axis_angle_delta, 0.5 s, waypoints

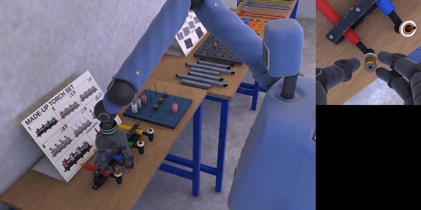R 554 306 89, 0 -1 -100, -65 -76 0, 27, tips 0 -25 176, 15 24 178, -15 24 178. Base. Camera -79 963 998, 45 -68 -58, -86 -52 -5

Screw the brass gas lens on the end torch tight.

position: -0.4 0.1 0.1; rotation: 0.00 0.01 1.00 59.3; thumb: 0.0 0.0 0.0; index: 0.0 0.0 0.0; middle: 0.0 0.0 0.0
